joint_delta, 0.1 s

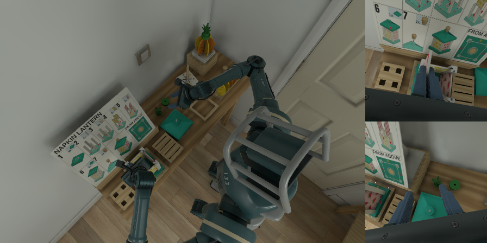R joints 65 65 -62 130 -126 71 49, 480 -212 256, 65 18 -74, 27 -96 0, 50. L joints 70 49 -64 122 -125 82 52, 499 152 254, 58 -16 -80, -27 -96 0, 3. Torso joints 434. Base. Camera 205 239 1247, 17 -35 -92, -90 -44 1

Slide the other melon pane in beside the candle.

L496502499504496498503497 B500500500
